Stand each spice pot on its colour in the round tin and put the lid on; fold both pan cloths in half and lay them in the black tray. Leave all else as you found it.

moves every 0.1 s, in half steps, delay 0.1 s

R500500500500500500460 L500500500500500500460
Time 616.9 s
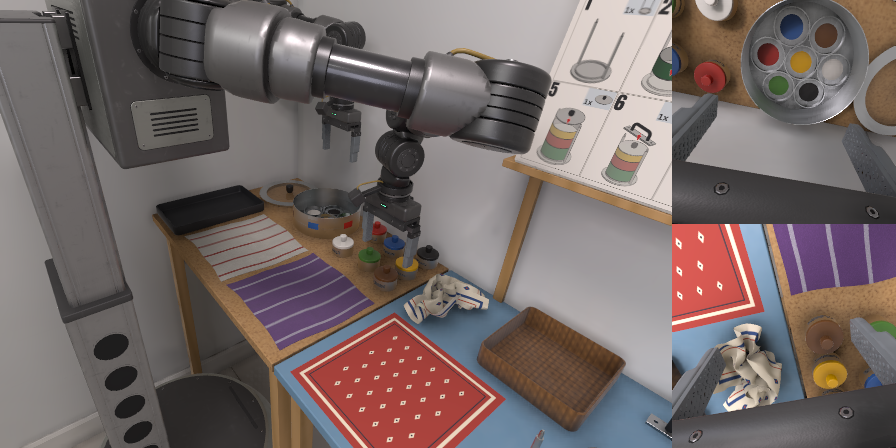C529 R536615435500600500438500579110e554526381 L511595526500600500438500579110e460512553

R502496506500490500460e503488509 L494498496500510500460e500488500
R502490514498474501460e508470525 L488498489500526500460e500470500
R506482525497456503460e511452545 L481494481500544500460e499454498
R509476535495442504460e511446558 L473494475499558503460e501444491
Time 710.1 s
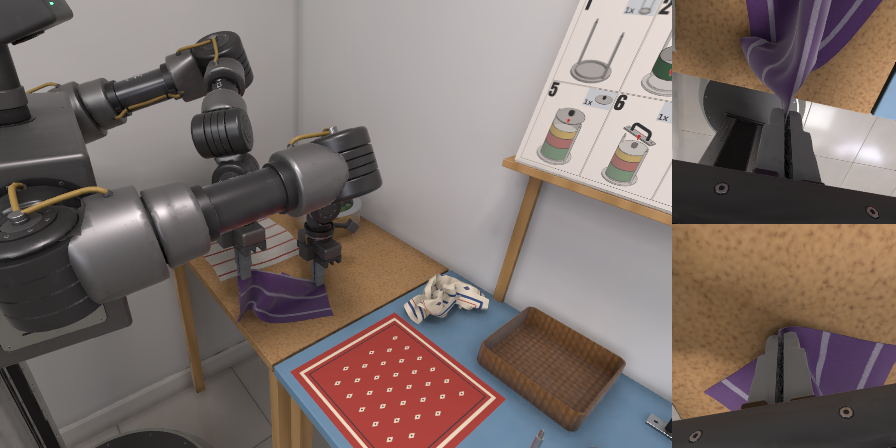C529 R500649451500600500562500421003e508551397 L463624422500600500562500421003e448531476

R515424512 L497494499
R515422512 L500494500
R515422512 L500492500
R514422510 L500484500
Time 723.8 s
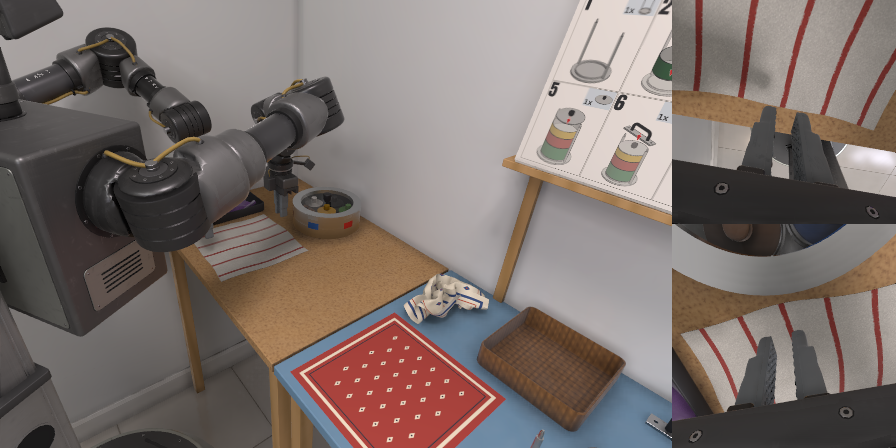C529 R472637512500600500560500420016e495547459 L428637480500600500560500420016e380535503

R499510498500500500524 L497510499500500500524
R499526498 L500526500
R500542500 L500542500
R501550502498500501500 L500550500501500502500
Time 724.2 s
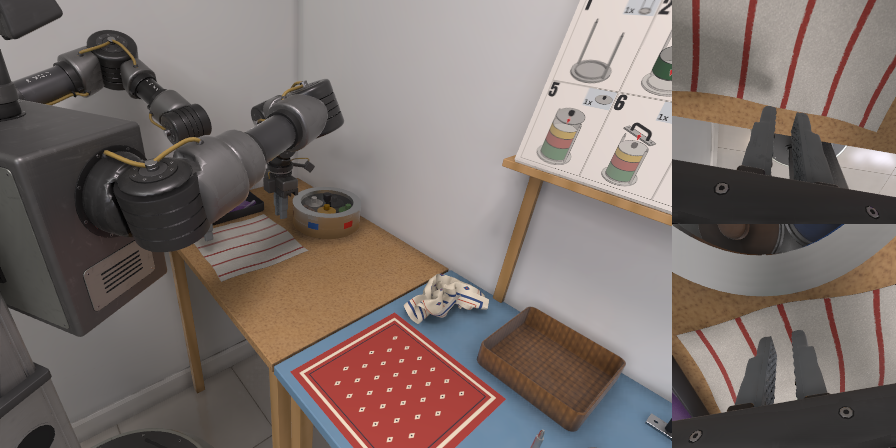C529 R471639512500600500559500420020e495549460 L427639479500600500560500420018e380537503

R500546500 L498546501
R499536498 L498536501
R500526500 L498528501
R498524501 L499524498
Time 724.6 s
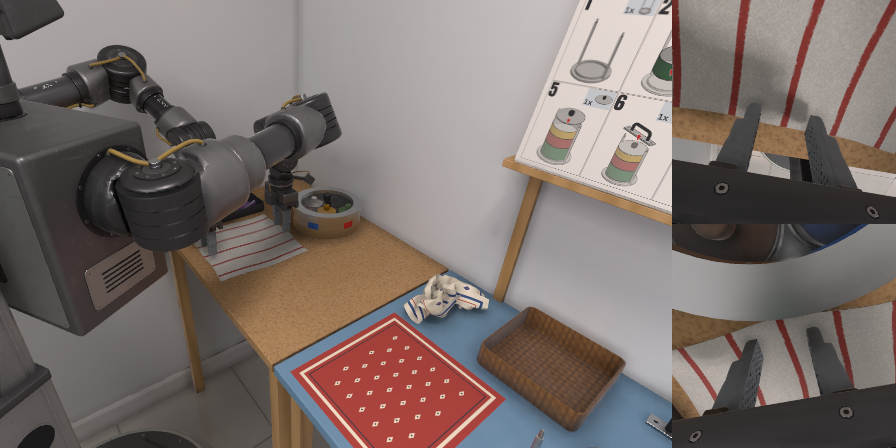C529 R472649512500600499559500420040e494555461 L427649480499600500560500420040e383545503

R498518501 L500518500
R500510500
L500506500
hold
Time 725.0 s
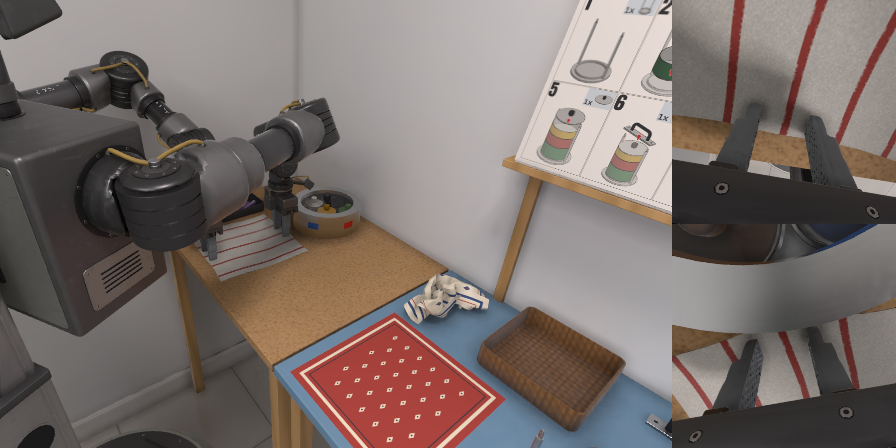C529 R471652512500600500559500420040e494557461 L427652480500600500560500420039e383547504

hold
R502504499500500500490 L500506500500500500490
R503504501500500500490 L497504499500500500490
R503504501498500501490 L497504499500500500490
R502504499498500501490 L500504500500500500490
R502504499500500500490 L500504500500500500490
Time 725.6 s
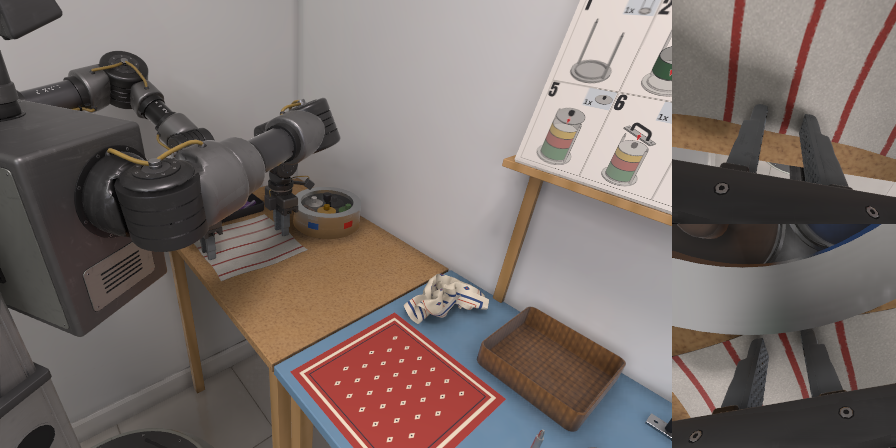C529 R472652512500600500559500420030e494557461 L427652479500600500560500420030e383547504

R502504499500500500490 L500504500500500500490
R502504499500500500490 L500504500501500502490
R500500500500500500490 L498502501501500502490
R500486500500500500490 L499486503500500500490
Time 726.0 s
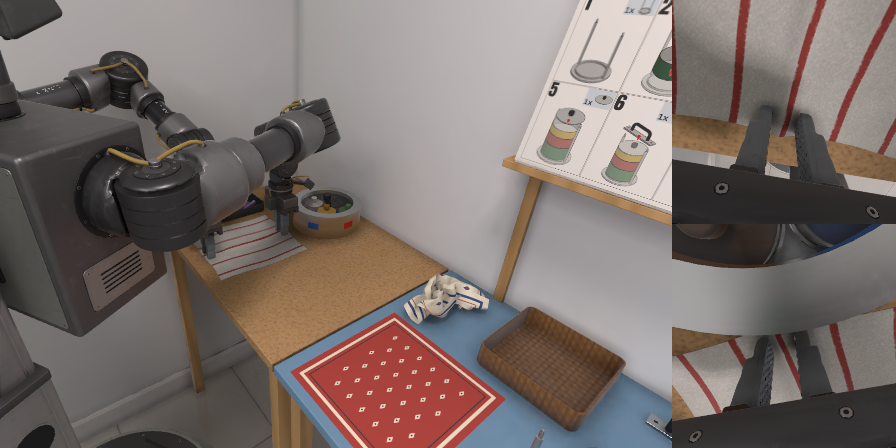C529 R472652512500600500560500420020e494557461 L427652479500600500560500420020e383547503

R501464502500500500495 L499464503500500500490
R500434500500500500490 L500434500500500500494e488444496
R497414499 L499414496500500500495e486430490
R500402500e493422492 L499404498e478424490
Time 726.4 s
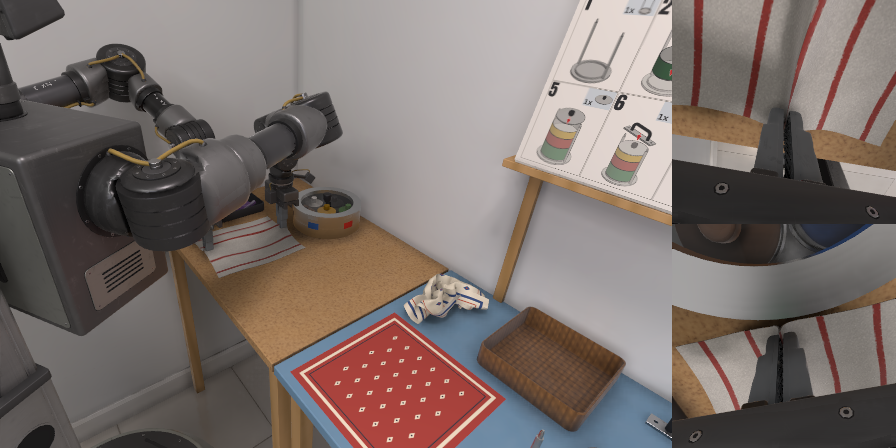C529 R472645513500600500560500420002e495553460 L427645480500600500560500420003e382541503

R500402500e488416489 L499402498
R500402500e485422488 L500404500
R498408501e481426487 L500410500
R500428500e482440489 L500428500
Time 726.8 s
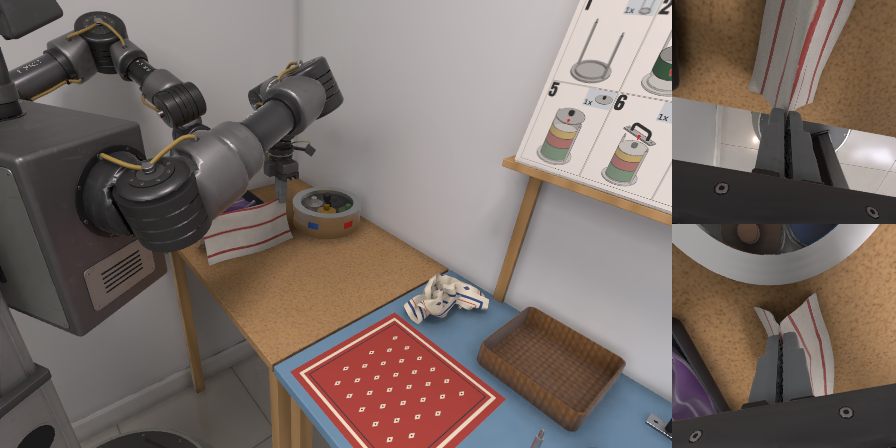C529 R472624513500600500560500420002e494536458 L427624479500600501560500420002e377526501

R500450500 L500450500
R500474500 L500474500
hold
hold
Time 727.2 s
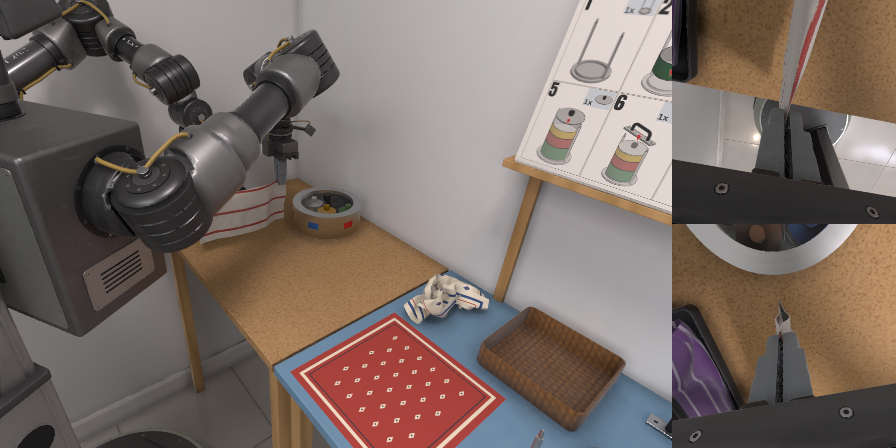C529 R472612513500600500560500420002e491527456 L427612479500600501560500420002e374518498

hold
hold
hold
hold
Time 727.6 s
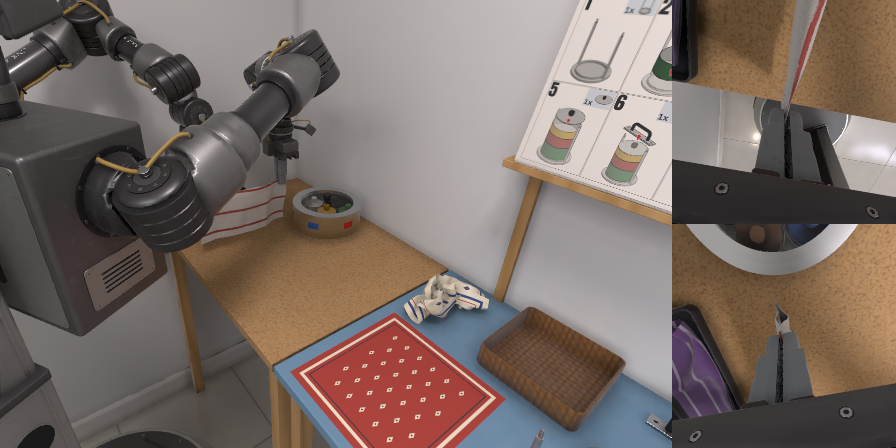C529 R472612513500600500560500420002e491527456 L427612479500600500560500420002e374518498

hold
hold
hold
hold
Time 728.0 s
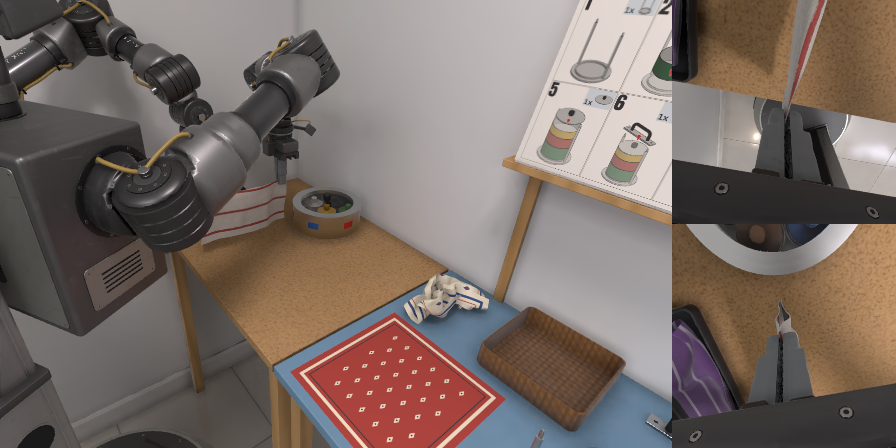C529 R472612513500600500560500420002e491527456 L427612479500600500560500420002e374518498

hold
hold
hold
hold
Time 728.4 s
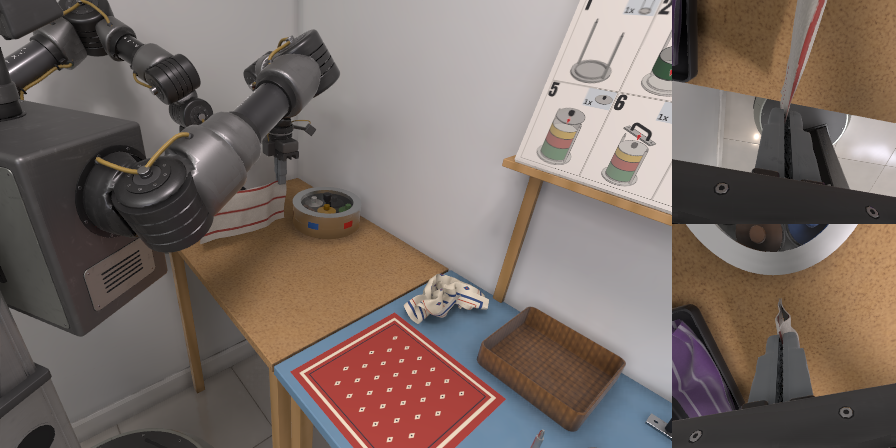C529 R472612513500600500560500420002e491527456 L427612479500600500560500420002e374518498

hold
hold
hold
hold
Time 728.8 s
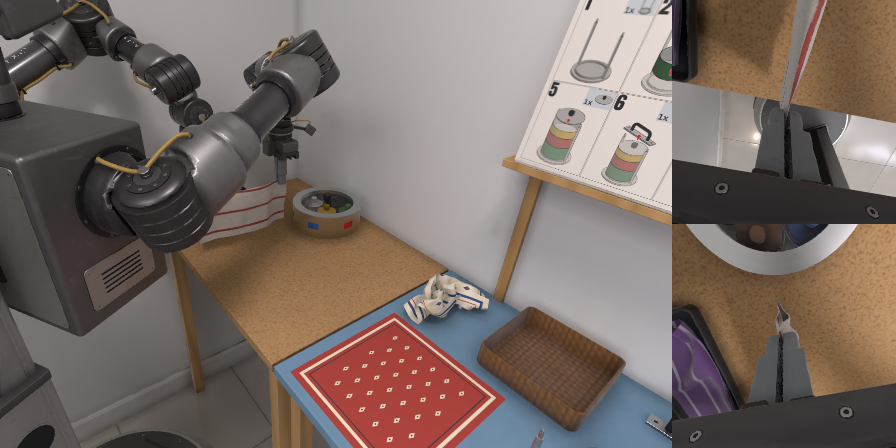C529 R472612513500600500560500420002e491527456 L427612479500600500560500420002e374518498

hold
hold
R483500520506500504500 L484500522506500504500
R464502544511500509500 L464500545511500509500
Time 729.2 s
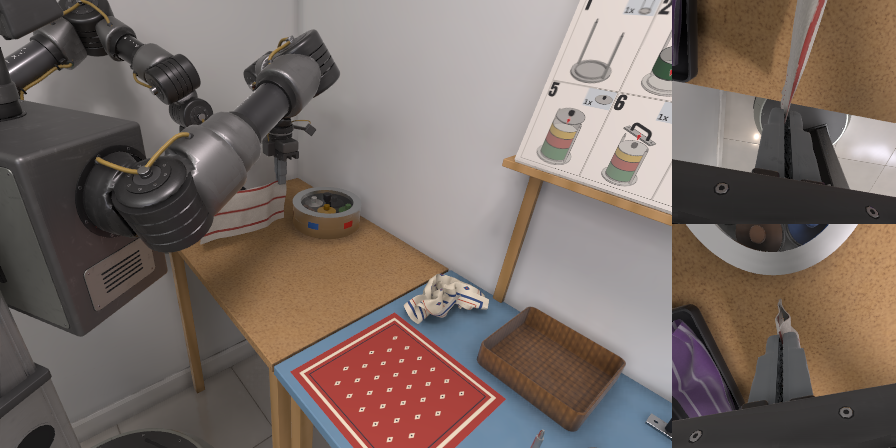C529 R472612513500600500560500420002e491527456 L427612479500600500560500420002e374518498

R444502567517498513500 L446502566517500513500
R434502581521498514500 L438502579520500517500
R429502585525500517500 L433502585523498518500
R429502585525500517500 L433500585525498517500
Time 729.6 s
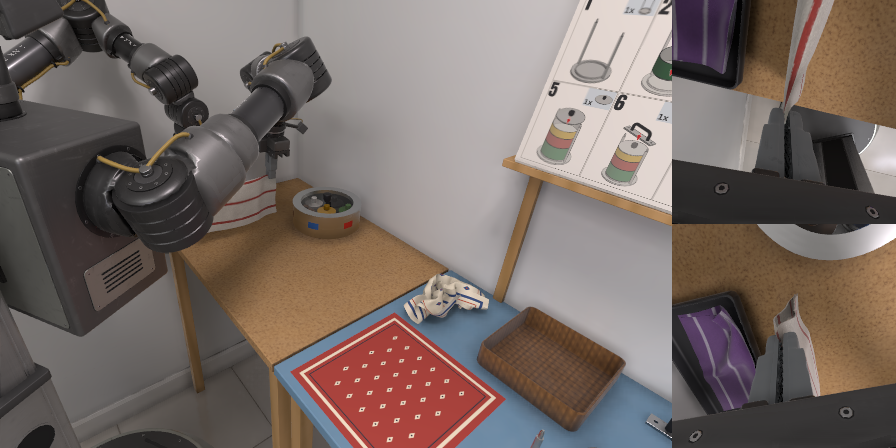C529 R462613525491599510560513421002e487531460 L417613492491599511559515421002e371515499

R429502585525500519500 L433500585525500517500e491486497
R430500586525498519500 L431500586523500518500
R429502585525498517500 L433502583523500518500
R429502585525500517500 L433502583525500517500
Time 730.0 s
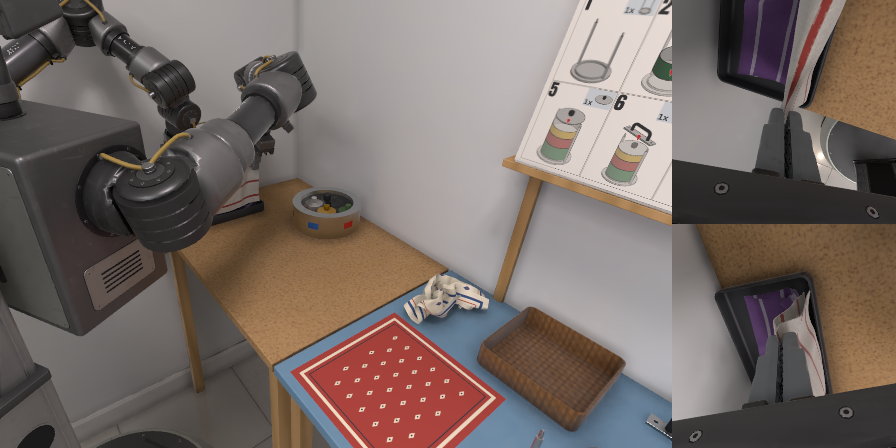C529 R447613543479594527557534425002e480538465 L403613510479594527556535425002e368513499

R431502584525500517500 L435502583525498517500e501504502
R438504579525500517500 L439504577522498516500e508502497
R454522557518500511500 L457520554515500512500
R473540532511500507500 L477538531509500508500
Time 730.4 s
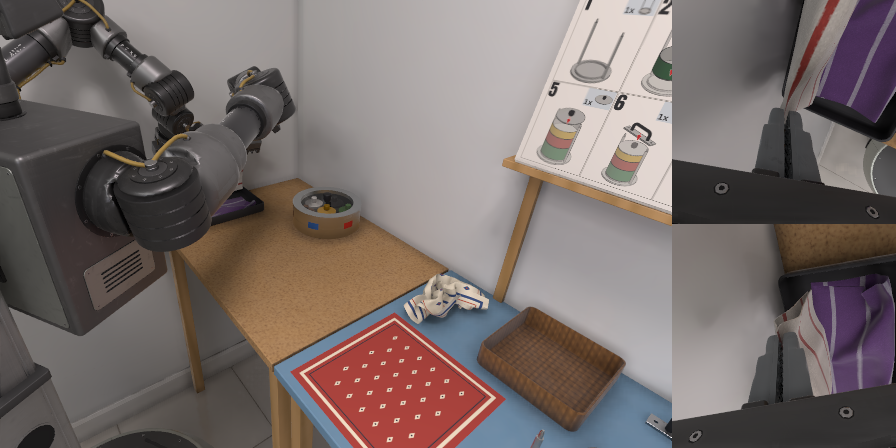C529 R432614560468585541552552432002e469547470 L389614528468585542552553433002e367514500

R494550508 L497550505
R513550487 L512550485
R525544468 L525546468
R534542455 L534542455
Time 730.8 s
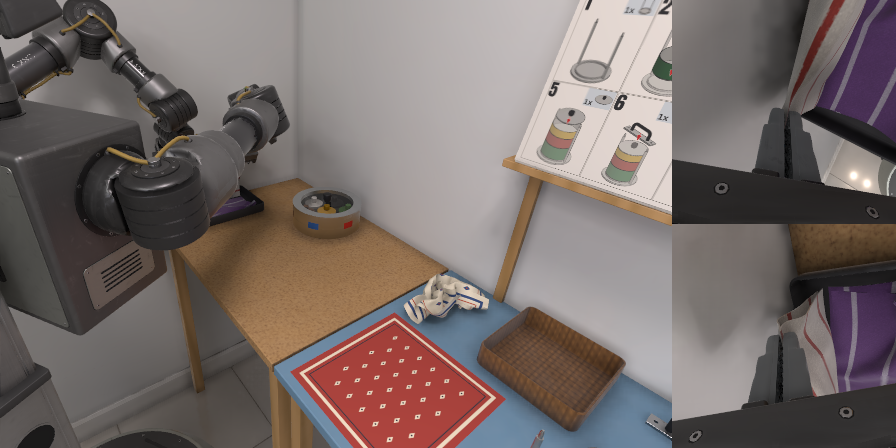C529 R430623563465582545550557435002e468555471 L387623530465582545550557435002e371521502

R536540455 L535542453
R532544458498500501500 L532544458499500498500
R529550461495500497500e542514486 L528550463497500497500
R525550467494500496500 L525550467494500496500
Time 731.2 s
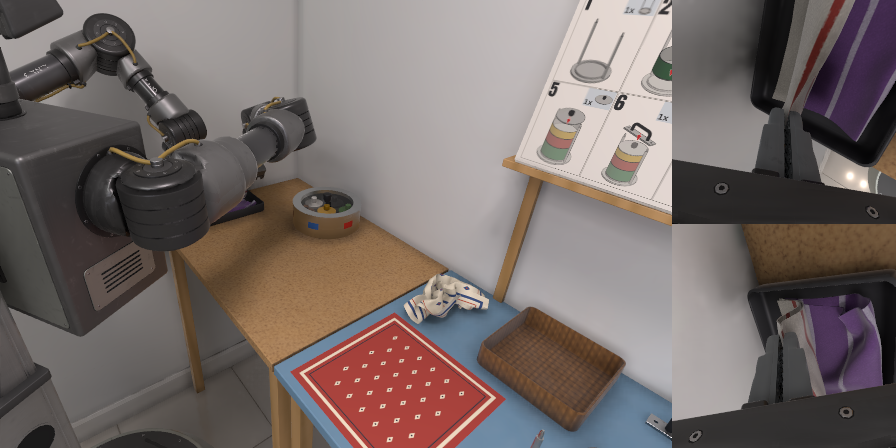C529 R437633554465582545550557435002e483559466 L394632521465582545550557435002e381529500

R520544472494500496500 L522546470494502496500
R517542475494500496500 L517540475494502496500
R515538480494500496500 L513536481494500496500
R512532485494500496500 L510532486494500496500e508520499
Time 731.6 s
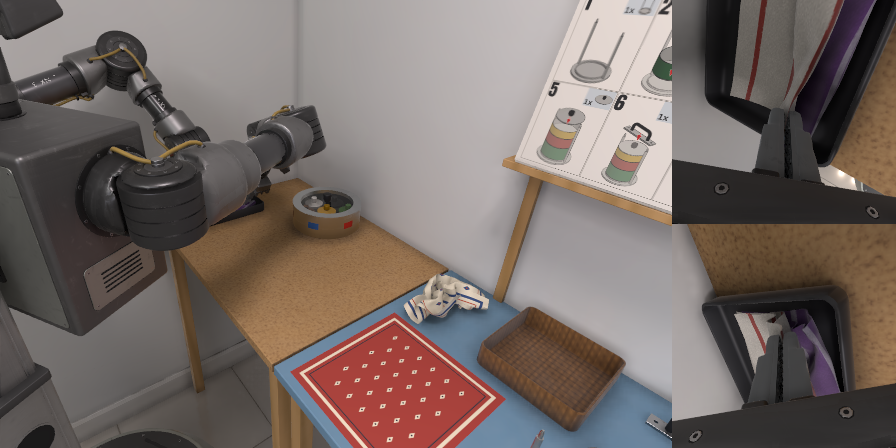C529 R442642548468585541552552433002e487562465 L399642515468585542551553432002e385537499

R506520494 L506520492
hold
R499500498 L502500499499500498500
hold
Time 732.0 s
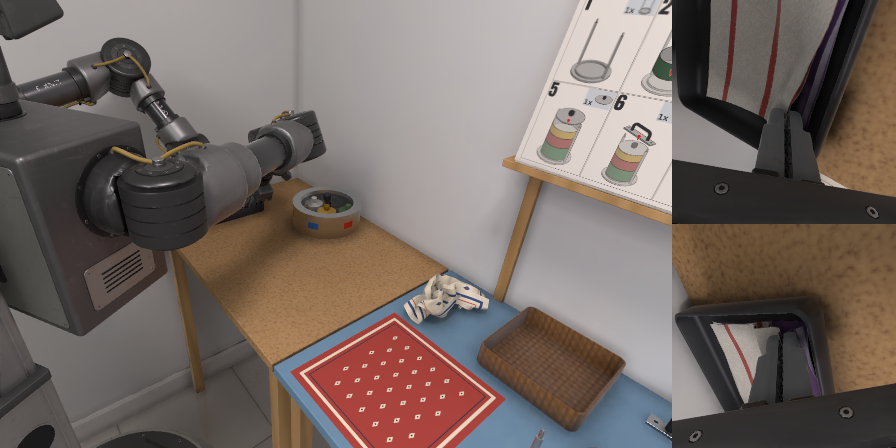C529 R443647546470587539553550431002e487564465 L400647513469586540552550431002e386540499

hold
R500498500500500500514 L500500500500500500513
hold
hold
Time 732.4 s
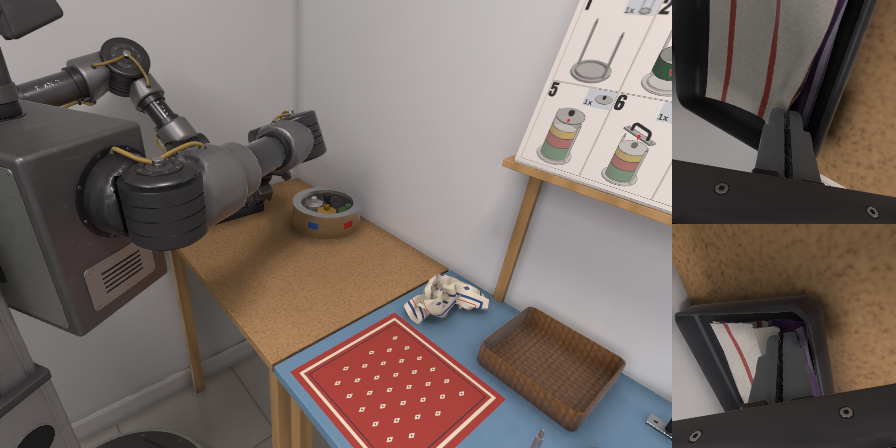C529 R443647546470587539553550431002e487564465 L400647513470587539553550431002e386540500

hold
R500498500 L499496498
R504480494 L504478492
R510458486 L510458486
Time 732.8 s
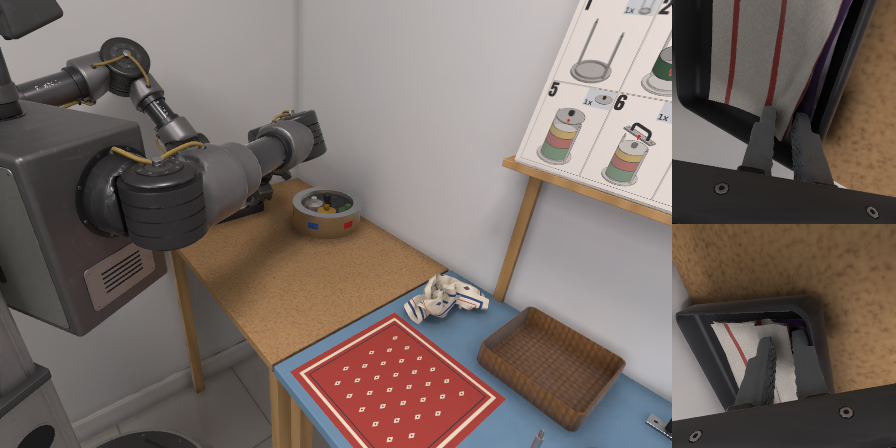C529 R443647546470587539553550431016e487564465 L400647513470587540553550431015e386539500

R521442474494500496500 L519444475494500496500
R528436463489500491500 L528438463489500491500
R530436458483500487500 L530438458484500489500
R529444459481500487500 L529444459483498487500
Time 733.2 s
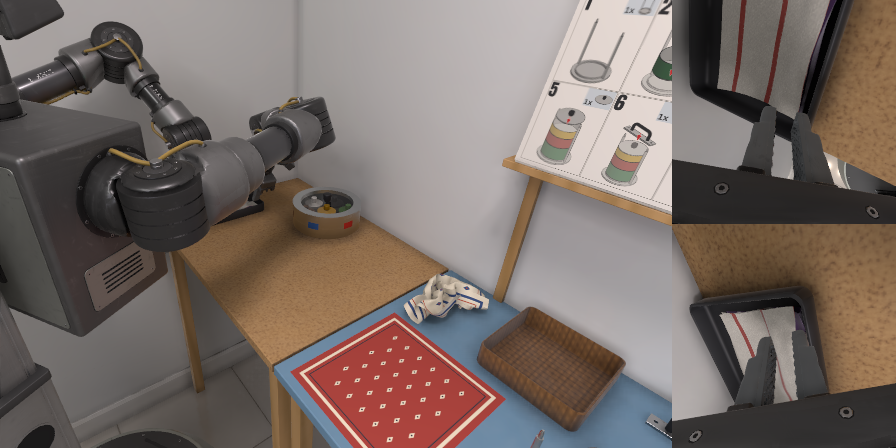C529 R447636541472589536554545429016e492555462 L404636508473589536554545429015e384531498

R519464475487500492500 L519466475489500491500
R509488489494500496500 L508488491495500497500
hold
hold
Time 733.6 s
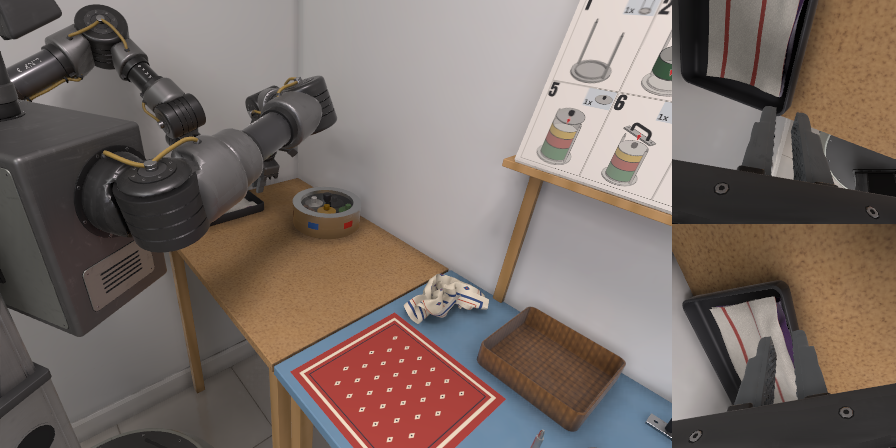C529 R451628535478593528557536426016e492547461 L408628502478593529557536426015e380524498

hold
R498498501
hold
hold
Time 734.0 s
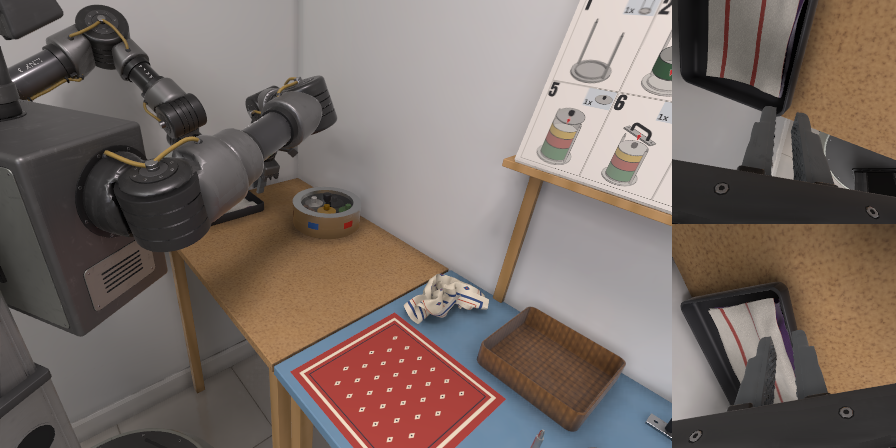C529 R451628535479594528557535426016e492547461 L409628502478593528557536426015e380524498

hold
R510476486509500508540e542484474 L510476484508500506540
R520452472517500513540 L520452470517500513540
R527446466520500515540 L525448467520500515540
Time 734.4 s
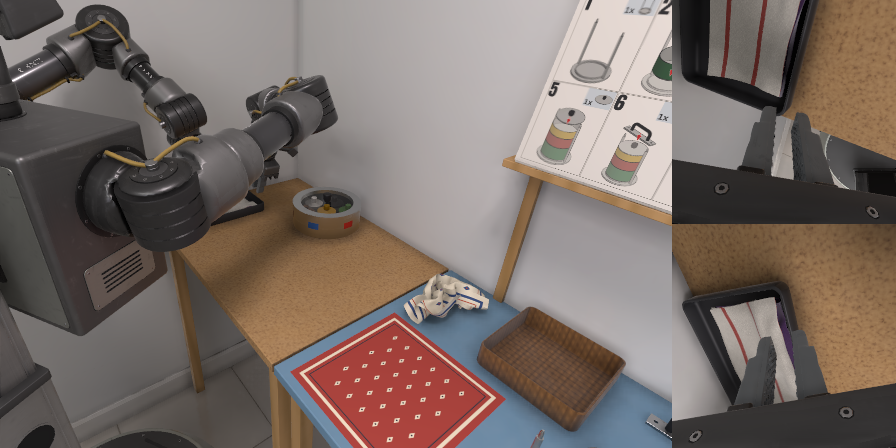C529 R452627535477593530557538427016e495546460 L409627502477593530556538427015e381523496

R522458472515500512540 L522460472515500512540e548470434
R509480489506498506540 L509480489506500506540e526478458
R498494501501498502530 L498494501503500501530
R497500503500500500500
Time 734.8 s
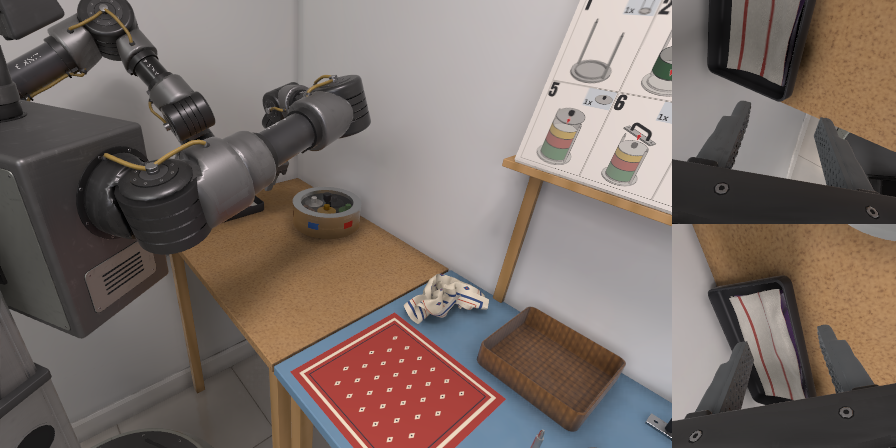C529 R456618529470587539553550431065e508543450 L414618496469587540552550431064e391517483

R500500500 L498500501
hold
hold
hold
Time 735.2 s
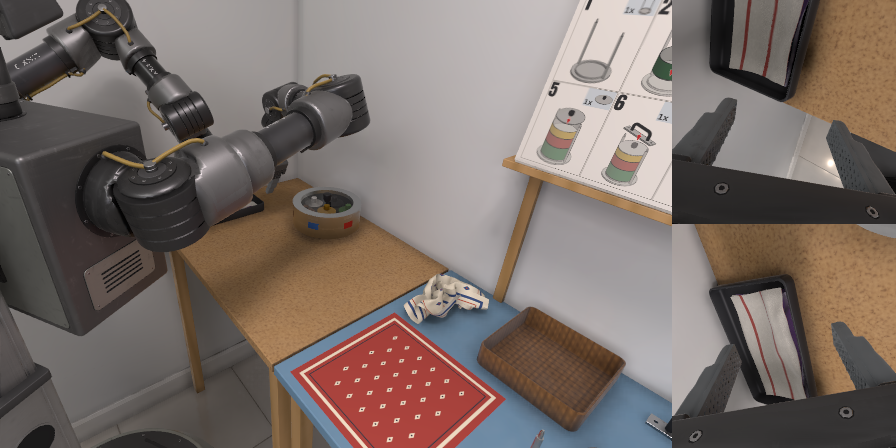C529 R456618529470587539553550431081e508543450 L413618496470587540553550431080e391517483

hold
hold
hold
hold
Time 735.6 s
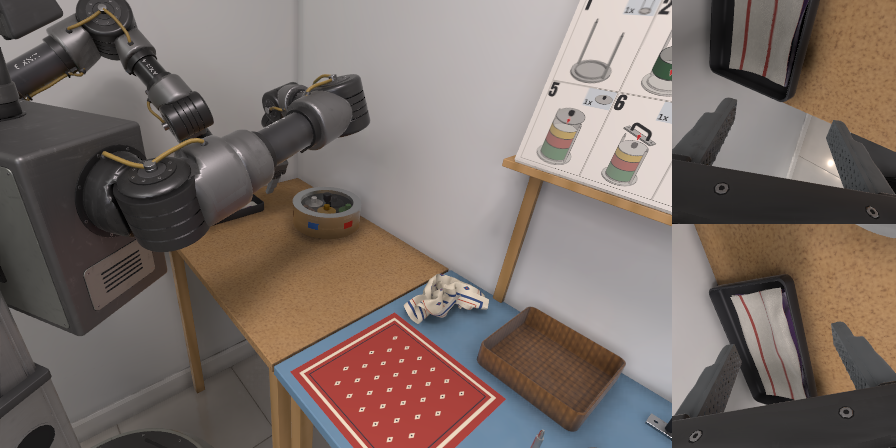C529 R456618529470587539553550431081e508543450 L413618497470587540553550431080e391517483

hold
L503500501
hold
hold
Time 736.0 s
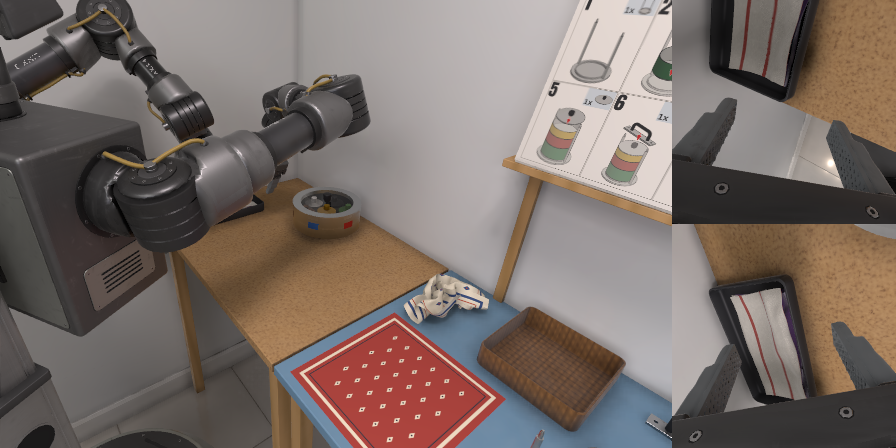C529 R456618529470587539553550431081e508543450 L413618496470587540553550431080e391517483

hold
hold
hold
hold
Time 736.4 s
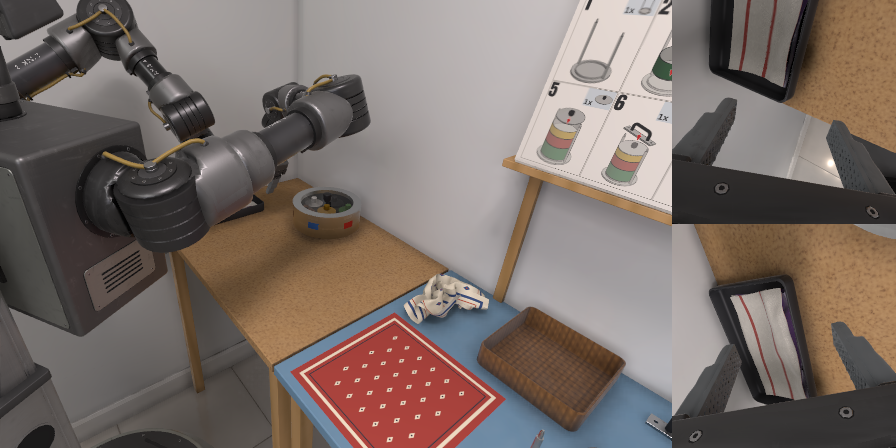C529 R456618529470587539553550431081e508543450 L413618496470587540553550431080e391517483

hold
hold
hold
hold
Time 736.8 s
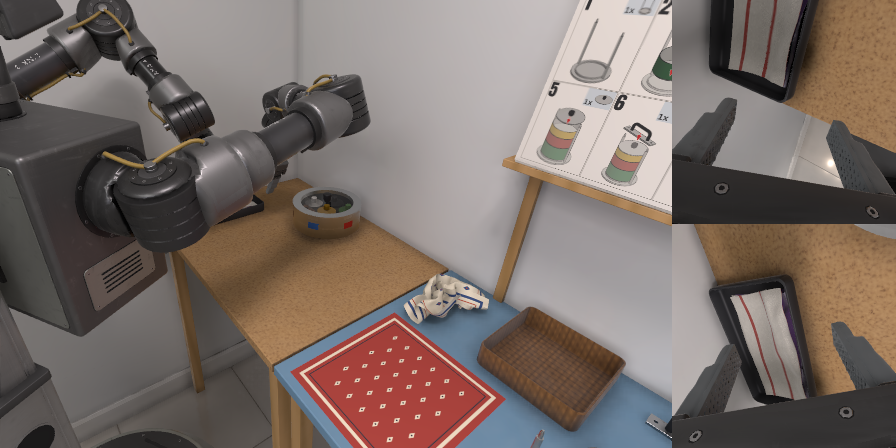C529 R456618529470587539553550431081e508543450 L413618496470587540553550431080e391517483

done
